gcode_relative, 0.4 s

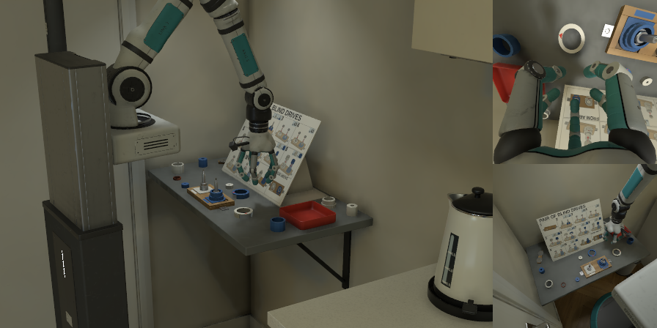R 452 -68 110, -1 1 -100, 76 65 0, 56, tips 0 -36 146, 34 -11 147, 21 29 147, -21 29 146, -34 -11 147. Base. Camera -678 -1673 792, 53 79 -31, 83 -56 -1

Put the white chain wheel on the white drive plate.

G91 G1 X70.3 Y-77.5 Z-13.6 A0.1 B-0.4 C9.8 S55.8
